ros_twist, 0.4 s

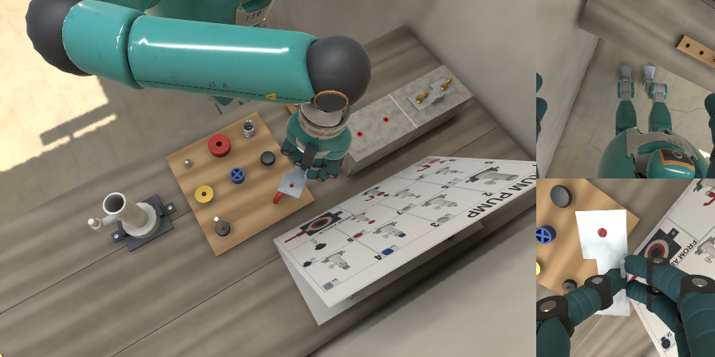R 521 -358 1061, 0 0 -100, 97 26 0, 0, tips 0 -8 144, 12 6 146, -12 6 146. L 424 117 1176, 0 0 -100, 0 -100 0, 126, tips 0 75 145, 12 -74 147, -12 -74 147. Camera 601 -567 1568, -23 28 -93, 80 60 -1

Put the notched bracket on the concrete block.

right_twist: {linear: {x: 0.051, y: 0.186, z: -0.039}, angular: {x: 0.01, y: 0.02, z: -0.69}}
right_gripper: {position: 0.000}
right_thumb: {thumb_x: 0.000, thumb_y: 0.000, thumb_z: 0.000}
right_index: {index_x: 0.000, index_y: 0.000, index_z: 0.000}
right_middle: {middle_x: 0.000, middle_y: 0.000, middle_z: 0.000}
left_twist: {linear: {x: 0.000, y: 0.000, z: 0.000}, angular: {x: 0.00, y: 0.00, z: 0.00}}
left_gripper: {position: 0.126}
left_thumb: {thumb_x: 0.000, thumb_y: 0.000, thumb_z: 0.000}
left_index: {index_x: 0.000, index_y: 0.000, index_z: 0.000}
left_middle: {middle_x: 0.000, middle_y: 0.000, middle_z: 0.000}
